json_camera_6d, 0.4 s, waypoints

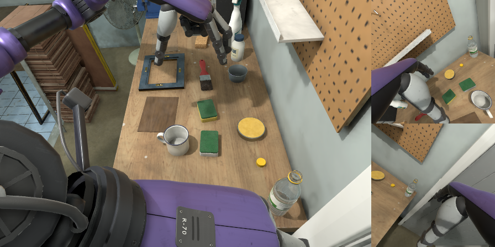R 46 203 377, 7 63 78, 100 -4 -6, 168, tips 26 -18 216, 37 182 218, 7 183 219, -22 184 213, -49 181 180. L 16 -206 721, 7 62 78, -100 4 6, 168, tips 26 19 216, 41 -182 218, 11 -183 219, -18 -70 119, -38 -66 114. Camera 724, -7 -63 -78
{"right": {"position": [0.046, 0.203, 0.377], "rotation": [0.006, -0.778, 0.628, 0.997, -0.042, -0.062], "gripper": 0.168, "thumb": [0.026, -0.018, 0.216], "index": [0.037, 0.182, 0.218], "middle": [0.007, 0.183, 0.219], "ring": [-0.022, 0.184, 0.213], "little": [-0.049, 0.181, 0.180]}, "left": {"position": [0.016, -0.206, 0.721], "rotation": [-0.001, 0.783, -0.622, -0.997, 0.043, 0.056], "gripper": 0.168, "thumb": [0.026, 0.019, 0.216], "index": [0.041, -0.182, 0.218], "middle": [0.011, -0.183, 0.219], "ring": [-0.018, -0.070, 0.119], "little": [-0.038, -0.066, 0.114]}}

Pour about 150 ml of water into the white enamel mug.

{"right": {"position": [0.046, 0.203, 0.377], "rotation": [0.007, -0.778, 0.629, 0.997, -0.043, -0.064], "gripper": 0.168, "thumb": [0.026, -0.018, 0.216], "index": [0.037, 0.182, 0.218], "middle": [0.007, 0.183, 0.219], "ring": [-0.022, 0.184, 0.213], "little": [-0.049, 0.181, 0.180]}, "left": {"position": [0.019, -0.200, 0.716], "rotation": [0.022, 0.766, -0.642, -0.996, 0.070, 0.050], "gripper": 0.151, "thumb": [0.026, 0.005, 0.218], "index": [0.041, -0.167, 0.220], "middle": [0.011, -0.171, 0.219], "ring": [-0.017, -0.070, 0.116], "little": [-0.037, -0.067, 0.105]}}
